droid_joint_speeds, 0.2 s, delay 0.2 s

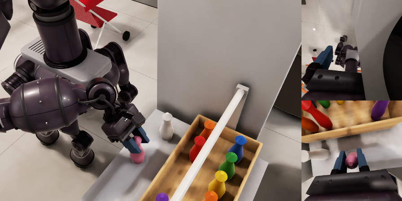R joints 40 67 -27 121 29 -67 56, 657 -314 83, 62 -1 -79, 0 -100 1, 29. L joints 109 61 -63 131 97 -95 96, 523 86 297, 0 0 -100, 0 -100 0, 94. Torso joints 117. Camera 927 -657 731, -37 56 -74, 84 54 -1

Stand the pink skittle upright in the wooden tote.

[0.11, 0.17, 0.16, 0.17, 0.30, -0.20, -0.01, 0.76, 0.00, 0.00, 0.00, 0.00, 0.00, 0.00, 0.00, 0.00, 0.000]
